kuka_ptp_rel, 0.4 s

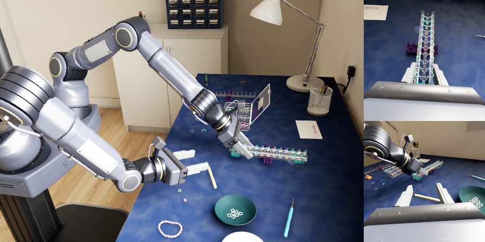R joints 17 54 8 104 116 45 6, 600 -83 96, 68 69 -23, 70 -71 -5, 58. L joints -20 71 -20 65 136 -11 51, 742 77 30, 66 -3 -75, -3 -100 0, 41. Torso joints 457. Camera 762 -805 662, -23 83 -50, 97 23 -6

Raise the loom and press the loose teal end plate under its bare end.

R: PTP_REL {A1 -5.15, A2 -2.36, A3 -1.93, A4 3.16, A5 17.47, A6 -3.82, A7 -8.18}
L: PTP_REL {A1 -0.80, A2 1.80, A3 -2.21, A4 -0.37, A5 -0.10, A6 1.61, A7 1.96}
L: GRIP(55.7)
